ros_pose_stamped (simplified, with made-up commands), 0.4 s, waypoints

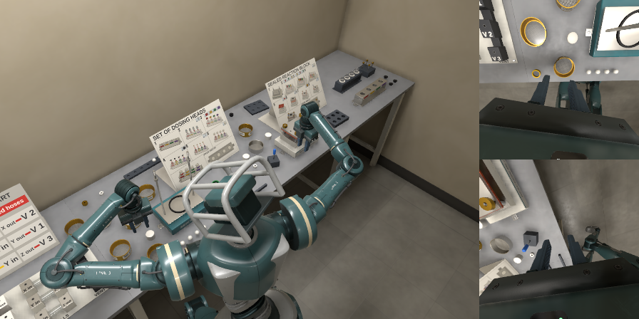R 455 -503 1022, 0 0 -100, -98 -20 0, 33. L 310 279 1032, 1 -1 -100, 9 -100 1, 37. Base. Camera -489 235 2094, 65 -29 -71, -40 -92 0
right_pose: {position: {x: 0.4550, y: -0.5029, z: 1.0221}, orientation: {x: 0.775, y: -0.632, z: 0.002, w: 0.000}}
right_gripper: {position: 0.0332}
left_pose: {position: {x: 0.3102, y: 0.2794, z: 1.0318}, orientation: {x: 0.999, y: 0.044, z: 0.004, w: 0.003}}
left_gripper: {position: 0.0365}
base: {forward: 0.0000, left: 0.0000, turn_left: 0.000}

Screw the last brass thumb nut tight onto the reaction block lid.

right_pose: {position: {x: 0.4550, y: -0.5036, z: 1.0216}, orientation: {x: 0.775, y: -0.632, z: 0.003, w: -0.001}}
left_pose: {position: {x: 0.3100, y: 0.2789, z: 1.0322}, orientation: {x: 0.999, y: 0.044, z: 0.004, w: 0.002}}
base: {forward: 0.0207, left: 0.0436, turn_left: -0.014}
